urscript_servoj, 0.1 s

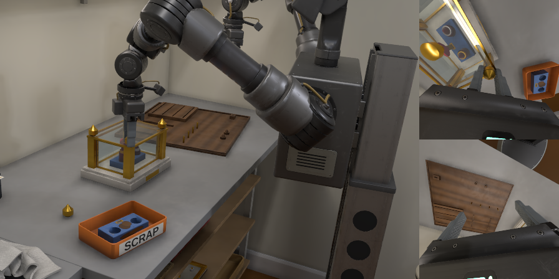R joints 156 41 -119 128 -75 48 143, 366 -285 1082, 0 0 -100, -46 89 0, 110. L joints 129 19 -128 104 -58 30 -152, 523 182 941, 0 0 -100, -60 80 0, 25. Torso joints 604. Base. Camera 40 1338 1423, 21 -91 -35, -96 -25 8
servoj([2.7194, 0.7150, -2.0813, 2.2335, -1.3079, 0.8346, 2.5000]) # right
rq_move(0) # right
servoj([2.2588, 0.3235, -2.2418, 1.8131, -1.0100, 0.5304, -2.6456]) # left
rq_move(197) # left
set_torso([0.604])
set_base([0.000, 0.000, 0.0000])

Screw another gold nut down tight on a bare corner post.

servoj([2.2523, 0.3267, -2.2304, 1.8107, -1.0230, 0.5273, -2.5624]) # left
rq_move(163) # left
set_base([0.000, 0.000, 0.0004])
